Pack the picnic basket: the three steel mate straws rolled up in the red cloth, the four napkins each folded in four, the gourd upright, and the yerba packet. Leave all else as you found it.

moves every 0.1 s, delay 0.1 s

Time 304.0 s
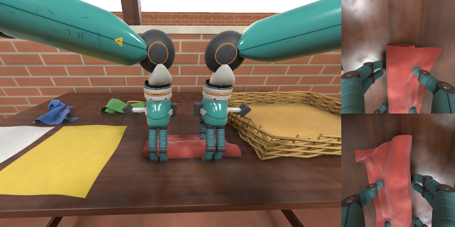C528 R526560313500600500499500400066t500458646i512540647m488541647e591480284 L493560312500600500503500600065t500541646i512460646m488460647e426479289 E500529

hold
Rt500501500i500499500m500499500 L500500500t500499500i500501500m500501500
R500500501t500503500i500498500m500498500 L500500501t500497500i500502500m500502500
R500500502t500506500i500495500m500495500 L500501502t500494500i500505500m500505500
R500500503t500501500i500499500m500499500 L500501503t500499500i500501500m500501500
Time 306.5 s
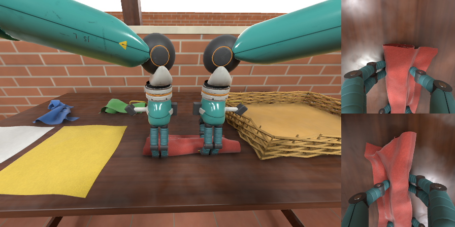C528 R526561316500600500500500400035t500474646i512525646m488526646e590480284 L493560315500600501502499600049t500533645i512466646m488467646e427479289 E500529

Rt500496500i500503500m500503500 L499501501496500500500t500493499i500506500
Rt500498500i500501500m500501500 L499501500496500500500
Rt500496500i500504500m500503500 L500501500495500500500t500494499i500505500m500504500
L500500500495500500500m500504500
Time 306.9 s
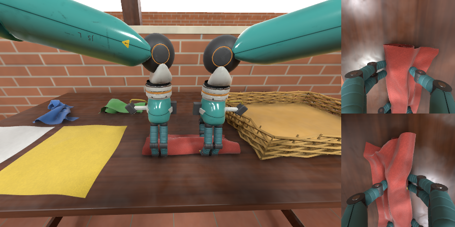C528 R526561316500600500500500400041t500471645i512528647m488528647e590480284 L493560315500600495502505600048t500532645i512467646m488468646e428480289 E500529

R500500500t500497500i500503500m500503500 L500500500495500500500
Rm500503500 L500501499495500500500i500504499
R500500500501501500500t500499500m500502500 L500501499495500500500t500497500
Rt500501500m500500499 L500500500496500500500t500500501i500501500m500499500
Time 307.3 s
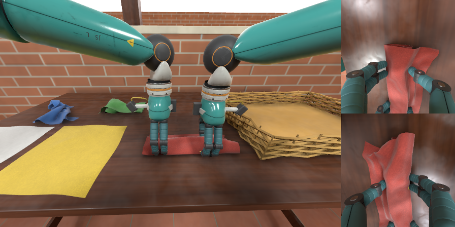C528 R526561316500600500500500400047t500467645i512531647m488531647e590480284 L493560315500599488502512599043t500530645i512470646m488470646e429480290 E500529

R500500500500500500500t500501500m500499500 L500500500497500500500t500503500i500498500m500498500
Lt500504500m500497500
hold
hold
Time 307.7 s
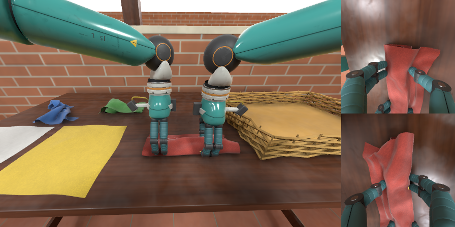C528 R526561316500600500499500400047t500468645i512531647m488532647e590480284 L493560315500599484502516599046t500532645i512469646m488469646e430481290 E500529

hold
L500500501
L500500502499500501500t500496500i500502500m500503500
L500500502t500493499i500505500m500505500
L500500502
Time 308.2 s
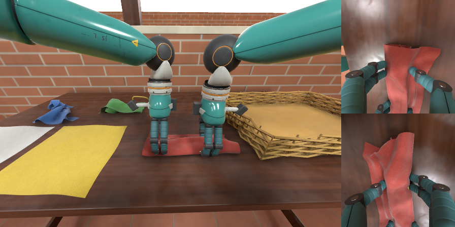C528 R526561316500600501499501400047t500468645i512531647m488531647e590480284 L493559316500599483502517599045t500531645i512469646m488469646e431481290 E500529

L500499502499500500500t500494499i500505500m500505499
Lt500495499i500505499m500505499
L500500502499500500500i500505499m500505499
Lt500496500m500504500
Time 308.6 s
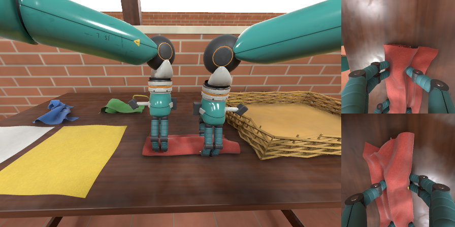C528 R526561316500600501499501400047t500468645i512531647m488531647e590480284 L493559316499598482502518598033t500524644i512475646m488475646e432481290 E500529

L500500501i500503500m500503500
hold
Lt500500501
hold
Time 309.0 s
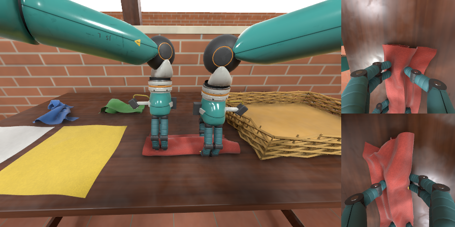C528 R526561316500600501499501400047t500468645i512531647m488531647e590480284 L493559317499598481502519598027t500521644i512478645m488478645e432481290 E500529

Li500500501m500500501
Lt500501500
Rt500501500i500499500m500499500 L500500500499500500500
R500500501498500500500 L500501501497500500500t500501500i500499500m500499500
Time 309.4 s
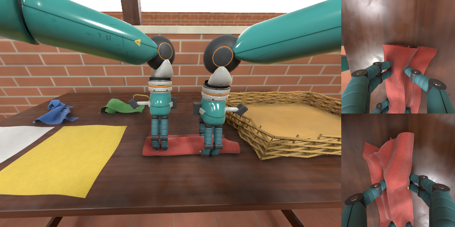C528 R526561316500600500499500400047t500468645i512531647m488531647e590480284 L493559317499598481502519598028t500523645i512478646m488478646e432481290 E500529

R500499501497500500500 L500501501494500500500t500501500m500499500
R500499501497500500500t500504499i500497499m500497499 L501501501493500500500t500502500i500499500
R501499501497500500500t500506499i500495499m500495499 L501500501494500500500m500499500
R501500501497500500500 L500500501496500500500t500501500
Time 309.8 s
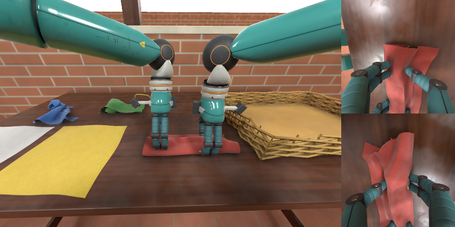C528 R526560316500600496499496400042t500470645i512529646m488529646e590480284 L493559317500596473502527596030t500524645i512477646m488477646e435482290 E500529

Rt500502500 Lt500501501
R500500500t500501500
Lt500500501
L500500500
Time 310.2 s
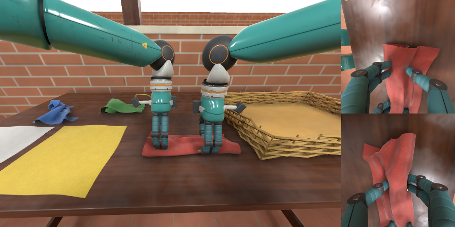C528 R526560316500600494499494400036t500474645i512526646m488527646e589481285 L493559317500596471502529596031t500525646i512477646m488477646e437483290 E500529

Rt500499501i500500501m500500501
hold
R500501500 L500501500
Rt500501500m500499500
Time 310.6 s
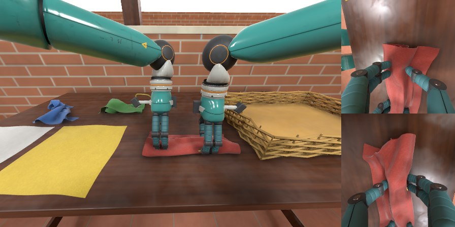C528 R526560316500600494499494400037t500473646i512526647m488527647e589481285 L493559317500596471502529596031t500525646i512477646m488477646e437483290 E500529

Ri500499500
R500501500
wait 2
R500501501
R500501502t500497500i500503500m500502500 L500501502
R500501502t500492500i500507500m500506500 L500501503t500500499
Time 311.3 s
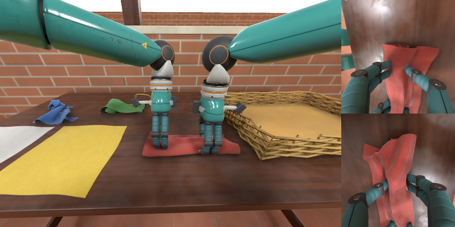C528 R526560316500600495499495400036t500473645i512526647m488527647e589481285 L493559317500596471502529596031t500525646i512477646m488477646e437483290 E500529

R500501503t500491500i500508500m500507500 L500501504
R500500503t500492501 L500500504t500502500
R500500503t500491501i500506500m500505500 L501500504
R500501503t500489500i500506500m500506500 L501501504
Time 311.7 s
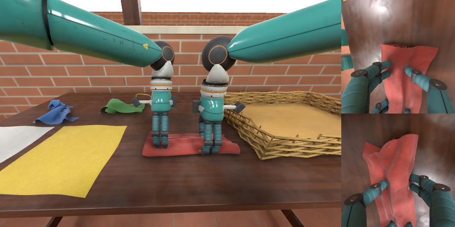C528 R526560317500600495499495400050t500467645i512533647m488533647e589481285 L493559319500596471502529596030t500524645i512477646m488477646e438483290 E500529

R500501503t500490500 L501501504
R500501503t500490500i500505500m500506500 L500502504t500502501
R500501503i500504500 L500502504
R500501503t500492500i500505500m500505500 L500502504
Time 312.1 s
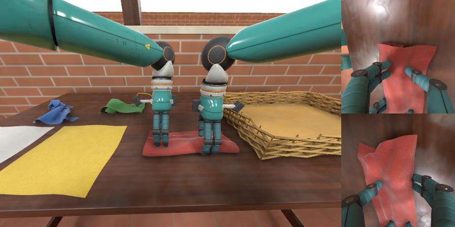C528 R526560318500600495499495400066t500457645i512539647m488539647e588481285 L493560320500596471502529596030t500523645i512477646m488477646e440483290 E500529

R500501503 L500502504t500504501
L500501503
Rt500498500 Lt500505502
R500501501t500500499 Lt500505502
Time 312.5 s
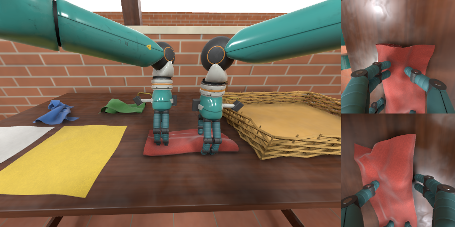C528 R526561319500600495499495400076t500450645i512543647m488543647e588481285 L494560322500596471502529596029t500523645i512477646m488477646e441484290 E500529

Rt500501500 Lt500506502
Rt500502500
R500498500500500500500t500502500 L500500500t500507501i500498500m500499500
R500493500501500500500t500503500 L499496500502500500500t500507501
R500486500502500500500i500499500m500499500 L499490500505500500500t500510501i500496500m500496500
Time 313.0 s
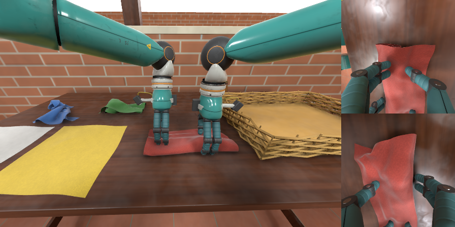C528 R526560319500600495499495400075t500452645i512543647m488544647e588481285 L494559322500596471502529596031t500525646i512477646m488476646e441483290 E500529

R500480499503500500500t500506501i500496500m500496500 L499484499508500500500t500504500
R504481498503500500500t500501501i500499500m500499500 L497484497509500500500t500504499i500493500m500492500
R510487497502500500500t500505500i500497500m500497500 L493487494510500500500
R516492496t500503500 L488492492510500500500t500504499i500492500m500492500
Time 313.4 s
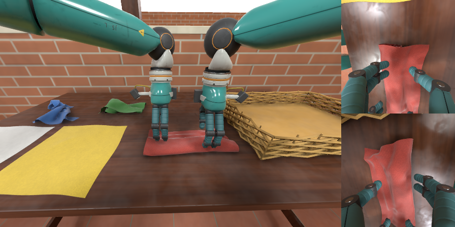C528 R527553319500600499499499400069t500456646i512541647m488542647e591477284 L493553322500598482502518598044t500533646i512472646m488472646e434478290 E500529

R519495495 L486495490508500500500
R521497495t500502500i500498500m500498500 L484497490506500500500t500505500i500494500m500494500
R522499495t500503500i500498500m500498500 L484499490505500500500
R520500495t500502500 L486500491504500500500t500504500i500496500m500496500
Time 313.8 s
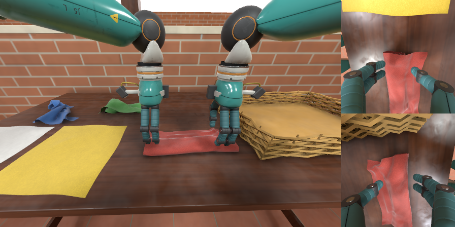C528 R535550317500600500499500400064t500459646i512540647m488540647e598474281 L487551318499600495502505600056t500537645i512464646m488464646e422474289 E500529

R515500496t500503500i500497500m500497500 L489500493503500500500m500498500
R509500498t500500499i500499500m500499500 L493500496
Rt500499500
R501500500t500499500
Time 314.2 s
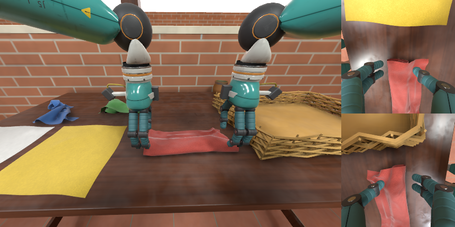C528 R542550316500600500499500400059t500462645i512537647m488538647e604473278 L482550315500600500502500600063t500541645i512461646m488461646e416472287 E500529

hold
hold
R501504500 L500503500
R502507499i500501500m500501500 L500507500
R504511497499499500500 L500511499500499500500
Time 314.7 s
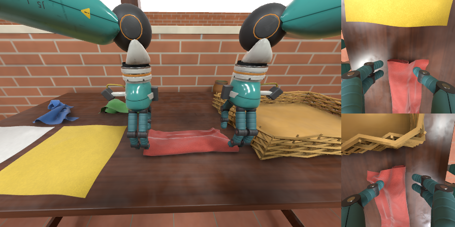C528 R542550316500600500499500400060t500461645i512537647m488538647e604474278 L482551315499600500502500600063t500541645i512461646m488461646e416473287 E500529

R505514496t500499500 L500513499500498500500
R505515496 L501514500
R504514496500499500500 L501513500500499499500
R503512497499499500500e501502499 L501511499500499499500
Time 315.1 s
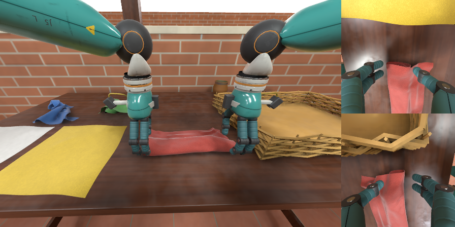C528 R544556314500600499500499400061t500460645i512538647m488538647e605476277 L482556315499600499500501600063t500541645i512461646m488461646e417476287 E500529

R502508498 L500508499
R501504499 L500504500500499500500
hold
hold
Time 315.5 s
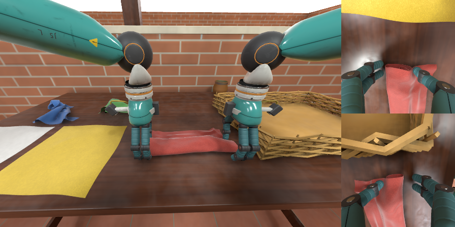C528 R545560313500600498501498400061t500460645i512538647m488538647e605477276 L482560315500600499499501600063t500541645i512461646m488461646e417478287 E500529

hold
L500501500
R500501501 L500502500
R500503501 L500503500
R500503500 L500503500
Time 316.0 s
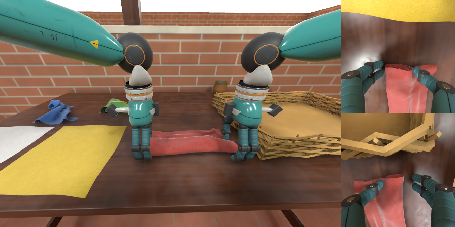C528 R545560313500600498501498400061t500460645i512538647m488538647e605478276 L482560315500600499499501600063t500541645i512461646m488461646e417478287 E500529

R500503500 L500503500
R500503500 L500502500t500499500
L500503500
R500503499i500501500
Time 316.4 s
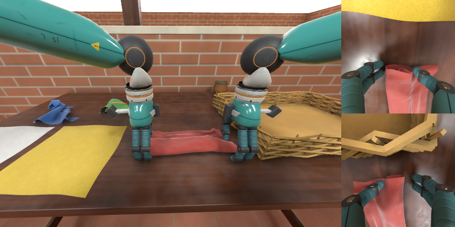C528 R545561313500600499501499400061t500460645i512538647m488538647e605478277 L482561315500600499499501600063t500540645i512461646m488461646e417479287 E500529

Li500500501
Rm500501500 Lt500500501i500501501
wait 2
R500502499500500500500t500500501i500502500 L500502500499500500500
Lt500499500
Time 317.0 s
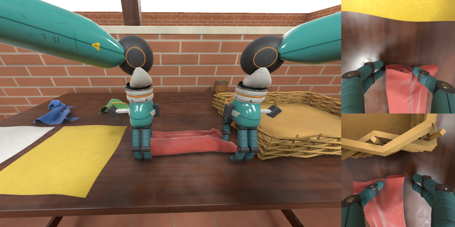C528 R545561313500600499501499400061t500460645i512538647m488538647e605478277 L482561315500600499499501600063t500540646i512461647m488461646e417479287 E500529

Rm500502500
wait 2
R500502500500500500500i500499500m500501500
R500503500501500500500i500499500m500499500 L500502499500500500500
Rm500499500 Li500501500
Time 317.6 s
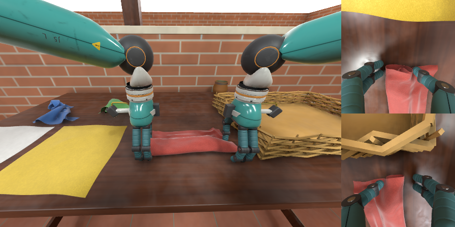C528 R545561313500600500501500400062t500460646i512539647m488539647e605478276 L482561315500600499499501600063t500540646i512461647m488461646e418479287 E500529

hold
R501502500t500500499
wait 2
Lt500498500i500502500m500503500
R500503501t500504500i500497500m500497500 L500502501t500496499i500503499
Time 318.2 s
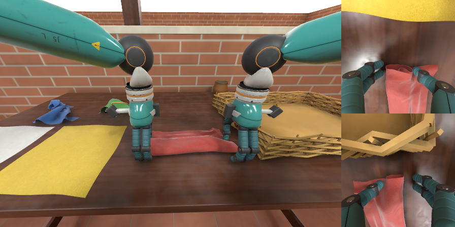C528 R545561313500600500501500400062t500460645i512539646m488539646e606478276 L483561315500600499499501600062t500540646i512461647m488461646e418479287 E500529

Rt500509499i500494499m500494499 L500503501t500492499i500506499m500506500
Rt500513498i500490499m500490499 Lt500487498i500510499m500509499
R500502502 L500502501
Rt500510498i500490499m500490499 Lt500488498i500510499m500511499
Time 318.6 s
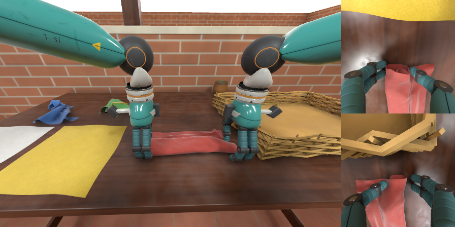C528 R545561313500600500501500400046t500470644i512533646m488533646e605478276 L483561315500600499499501600046t500531644i512469646m488467646e418479287 E500529

R500502502t500506500i500492500m500492500 L500502501t500490498i500510499m500510499
R500502502t500508499i500490499m500490499 L500502501t500492499i500509499m500509499
R500502502t500507499i500492499m500492499 L500502501i500506500
R500503502t500505500m500494500 L500502501499500500500t500499501m500503500
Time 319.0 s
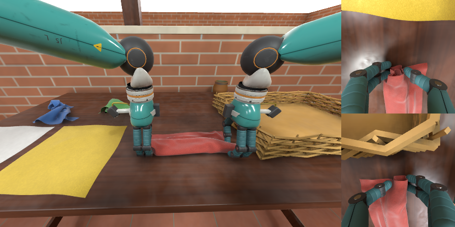C528 R545561314500600500501500400027t500479643i512523645m488523645e605478277 L483561315500600499499501600025t500519642i512478645m488477645e418479287 E500529

R500502502499500500500i500497500 L500502501i500501501
R500502502t500499501i500499501m500499501 L500503501t500502502i500500501m500500501
R500503502t500500501i500498501m500498501 L500503501t500505503i500497502m500497502
Ri500499501 L500503502t500501502i500501501m500500501
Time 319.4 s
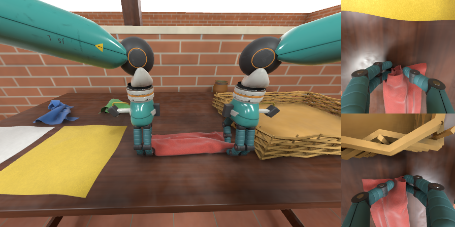C528 R545561315500600499501499400020t500483643i512519645m488520645e605479277 L483561316500600498499502600023t500518643i512479645m488478645e418479287 E500529

R500503502t500501500i500498500m500497500 Lt500497500i500504500m500504500
Rt500506499i500494499m500493499 L500504501499500500500t500492498i500509498m500509498
R500503502t500507498i500493498m500491498 L500503501t500490496i500510497m500510497
R500502502499500500500t500507498i500493498 L500502501i500508498m500509498
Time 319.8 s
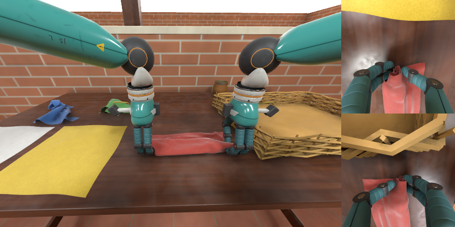C528 R545561315500600499501499400014t500486643i512516645m488517645e604479277 L483561316500600497499503600014t500514643i512484645m488482645e418479287 E500529

R500502502t500506499i500494499m500494499 L500501502t500494499i500506499m500506499
R500501502t500504499m500495499 L500501502
Rt500504500i500496500m500495500 Lt500496500i500503500m500504500
R500502501i500496500m500495500 L500502501499500500500t500496499i500503499m500505499
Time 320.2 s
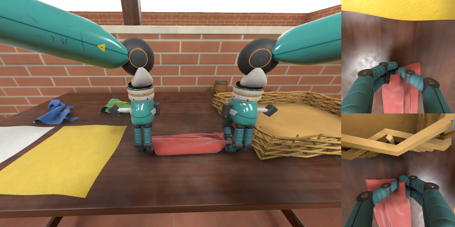C528 R545562316500600498501498400001t500492641i512510644m488511644e604479277 L482562317500600497499503600000t500507641i512491644m488488644e419480287 E500529

R500502501t500504499m500495499 Lt500496499i500503499m500505499
R500503502t500504499i500496499m500495499 L500503501i500503500m500505499
R500503502499500500500t500505499i500496499m500495499 L500503502m500505499
R500503502 Lt500497499i500502500m500506499
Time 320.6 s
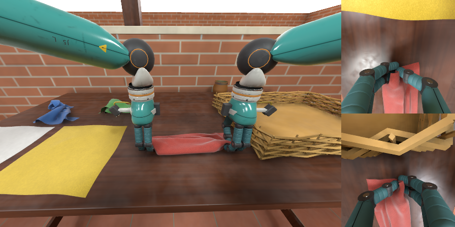C528 R545562316500600498501498400000t500494642i512508644m488509644e604479278 L483562317500600496499504600000t500505641i512494643m488489644e419480288 E500529

R500503502t500505498i500495498m500494498 Li500502499
Ri500494498m500493498 Lt500496499i500502499
L500503502500500500500m500506499
R500502501 Li500502500
Li500503500m500507499
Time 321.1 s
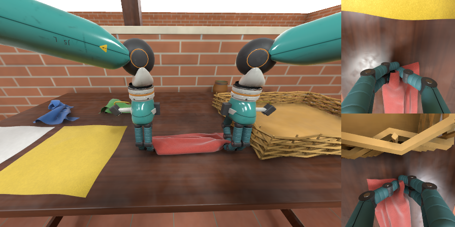C528 R545562316500600497501497400000t500494642i512508644m488509645e603479278 L483562317500600496499504600000t500504642i512495643m488489644e419480288 E500529

Rt500505498 L500502501
Lt500496498i500503499
Lt500495498i500503499m500508498
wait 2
R500501501 L500502502i500503499
R500499501 L500500501t500494498
R500497501 L500498501
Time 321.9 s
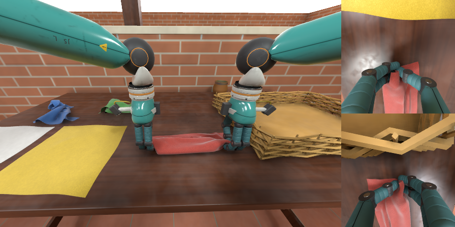C528 R545561316500600497501497400000t500494642i512508645m488509645e603479278 L483561317500600496499504600000t500504642i512496644m488490645e419480288 E500529

R500494501t500506498m500493498 L500495501i500504498m500508497
R500493500i500494498 L500493500t500494497m500509497
R499494500 L501494499
R499495500t500507497i500493498 L501494499
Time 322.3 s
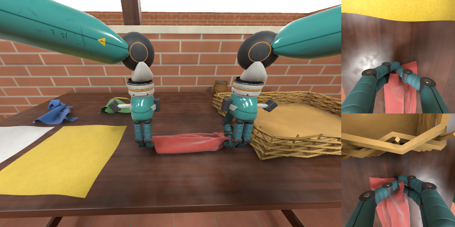C528 R545559317500600498501498400000t500494643i512508645m488508645e604478278 L483559317500600496499504600000t500504643i512496644m488491646e419478288 E500529

R499494500m500493498 L501494500t500493497i500505498
R500494499 L500494501
R500494499m500493497 L500494500
R499494500t500508496i500493497 L501494499
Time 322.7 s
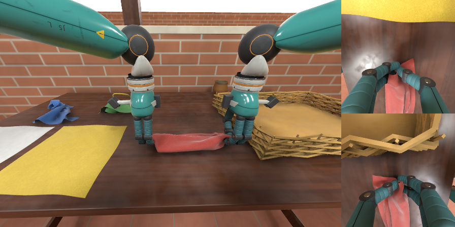C528 R544556316500600497501497400000t500494643i512507645m488508646e604476278 L483556317500600496499504600000t500504643i512496644m488491646e419477288 E500529

R499494500 L501494500m500509496
R499496500m500493497 L500496500
R500497500 L500497500
hold
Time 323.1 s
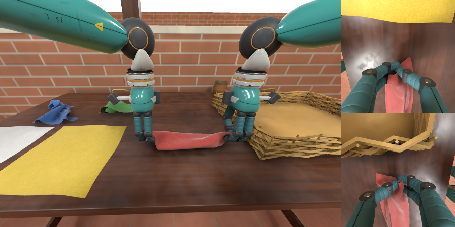C528 R544554317500600497501497400000t500494643i512507645m488507646e604475278 L483554317500600496499504600000t500504643i512496644m488491646e418476288 E500529

hold
hold
R500499500 L500499499
R500497500t500513494i500489496m500489495 L500497499t500489494i500508496m500513494
R500494500t500514493i500488495m500488495 L500494500t500488493i500509496m500514494
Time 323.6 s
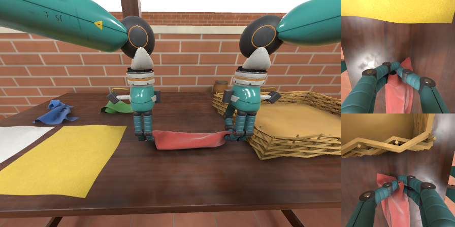C528 R544553317500600497501497400000t500494643i512507645m488507646e604475278 L483553317500600496499504600000t500504643i512496644m488491646e418475288 E500529

R500493500 L500493500t500487493
R500493500m500488494 L500493500
R500494500t500514492 L500493500
R500493500 L500493500
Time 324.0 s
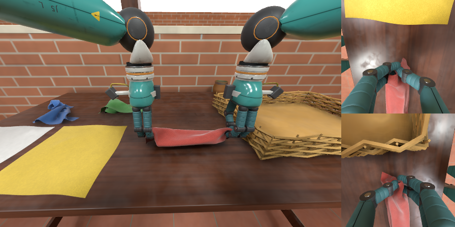C528 R544550317500600497501497400000t500494643i512507645m488507646e604473277 L483550317500600496499504600000t500503643i512497644m488491646e418474288 E500529

R500493499 L500493500i500509496
R500493499 L500493500
R500493500 L500494500
R500494500 L500495500
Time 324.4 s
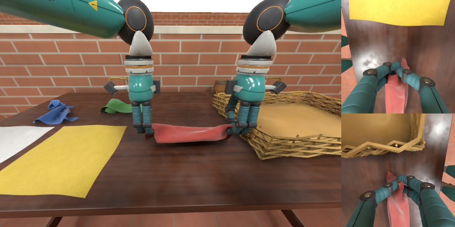C528 R544547316500600497501497400000t500494643i512507645m488507646e605472277 L483547317500600496499504600000t500503643i512498644m488491646e418472288 E500529

R500496500 L500496500
hold
L500499500
hold
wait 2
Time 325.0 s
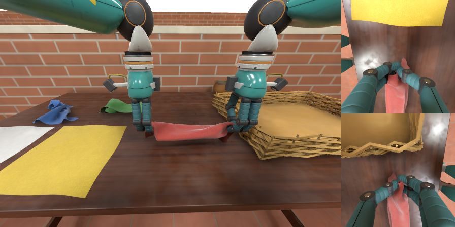C528 R544545317500600497501497400000t500494643i512507645m488507646e605471277 L483546317500600496499504600000t500503643i512498644m488491646e417471288 E500529

hold
R500496500 L500496500
R500492500 L500492500
R500487500 L500486500
R499484500 L500484499
R500481500 L500482499
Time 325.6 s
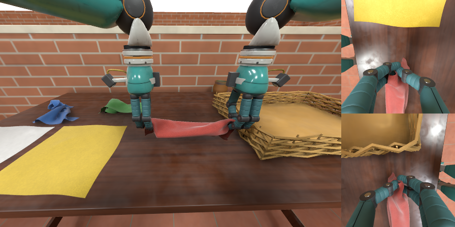C528 R544542317500600497501497400000t500494643i512507645m488507646e605469277 L483542317500600496499504600000t500503643i512498644m488491646e417469288 E500529

R500482499 L500482500
R500482499 L500482500
R500482500e500488500 L500482500
R500482500 L500482500
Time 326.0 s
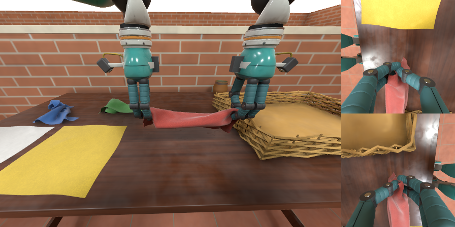C528 R544534316500600497501497400000t500494643i512507645m488507646e606466277 L483534317500600496499504600000t500503643i512498644m488491646e416465288 E500529

R500483500 L499482500
R500483500 L500482500
R500482500 L500482500
R500485500 L500486500
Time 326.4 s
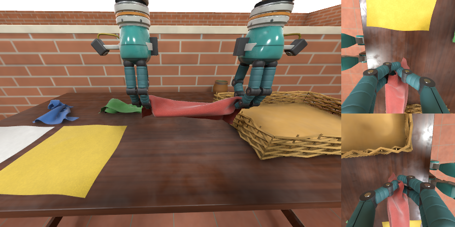C528 R544526316500600497501497400000t500494643i512507645m488507646e606461276 L483526317500600496499504600000t500503643i512498644m488491646e416461287 E500529

R500490500 L500490500
R500495500 L500495500
hold
R500500500
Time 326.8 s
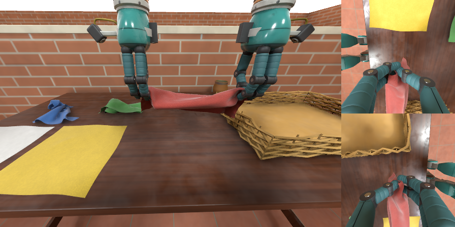C528 R544522316500600497501497400000t500494643i512507645m488507646e606459276 L483522317500600496499504600000t500503643i512498644m488491646e416459287 E500529

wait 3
B500499500
B500497500
B501495500
B501494500
